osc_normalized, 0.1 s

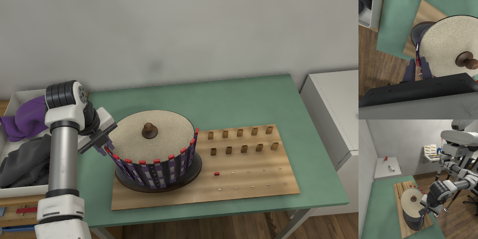R 656 398 246, 5 -10 -99, 61 -79 10, 16. Base. Camera 258 189 868, 61 0 -79, -7 -100 -6

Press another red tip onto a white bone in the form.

[0.000, 0.000, 0.000, 0.000, 0.000, 0.000, 0.70, 0.000, 0.000, 0.000]
